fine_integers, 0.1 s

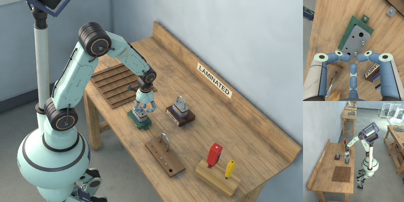R 379 68 89, 0 0 -100, 97 23 0, 18, tips 0 -17 132, 15 9 132, -15 9 132. Base. Camera -16 -995 1317, 26 65 -71, 94 -33 5
37861,6775,8925,19440,24675,27,1829,0,-1710,13233,1479,869,13235,-1489,860,13240,0,0,0

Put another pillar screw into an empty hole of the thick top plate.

37917,3113,10225,19446,24677,12,1863,0,-1691,13270,1411,898,13255,-1517,873,13258,3,0,0
